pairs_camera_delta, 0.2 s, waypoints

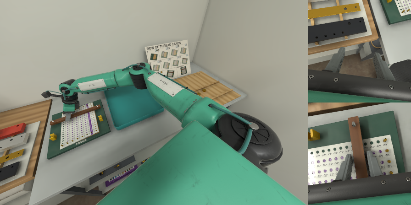R -514 86 612, -45 78 44, -50 -63 60, 31. L -596 308 274, -5 10 99, 100 -6 6, 60. Base. Head -39 46. Camera 1345, 0 -69 -72

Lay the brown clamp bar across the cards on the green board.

R: position x=+0 y=+0 z=+0 grip=+9 | L: position x=+0 y=+0 z=+0 | base forward=+0 left=+1 turn_left=+0.0
